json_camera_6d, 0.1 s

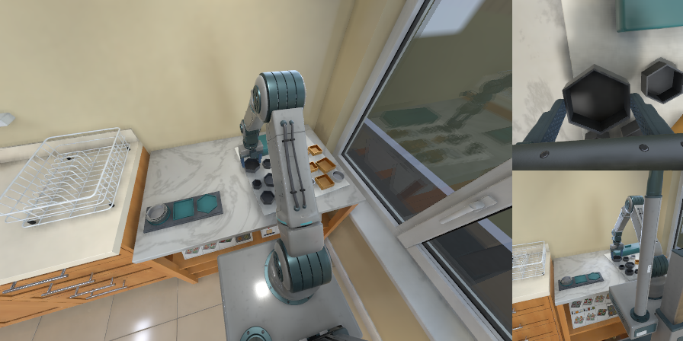R -25 -41 886, 0 63 77, 93 -28 22, 79. Base. Head -15 51. Camera 735, 0 -63 -77
{"arm": {"position": [-0.025, -0.041, 0.886], "rotation": [-0.357, -0.722, 0.593, 0.934, -0.279, 0.222], "gripper": 0.079}, "base": [0.000, 0.000, 0.000], "head": [-0.267, 0.883]}

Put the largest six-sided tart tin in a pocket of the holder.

{"arm": {"position": [-0.059, -0.030, 0.846], "rotation": [-0.340, -0.727, 0.597, 0.940, -0.266, 0.212], "gripper": 0.075}, "base": [0.000, 0.000, 0.000], "head": [-0.266, 0.882]}
